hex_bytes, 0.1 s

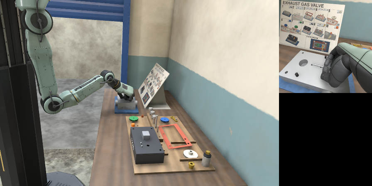R -61 479 1258, -2 87 50, 100 0 5, 0, tips 23 46 129, 25 65 130, 8 52 88, -14 48 78. Base. Camera 1343, 2 32 95, 100 -7 0

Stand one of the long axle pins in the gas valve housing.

800800800800800800FFF7FC8148038008008008008067F08008017E7800800800
